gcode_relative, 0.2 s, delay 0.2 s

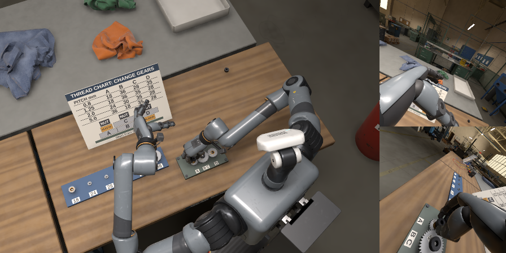R 408 -21 932, -2 0 -100, 43 90 -1, 15, tips 15 30 123, 25 62 125, 6 62 124, -14 43 57. L 486 83 1363, 15 -88 -46, -99 -15 -4, 96, tips 17 13 122, 29 -106 124, 6 -107 125, -18 -107 121. Base. Camera -66 464 2581, 32 -31 -89, -69 -73 0

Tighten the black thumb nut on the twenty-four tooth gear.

T1 G91 G1 X0.1 Y0.2 Z0.2 A-0.5 B-0.3 C-22.7 S0.6
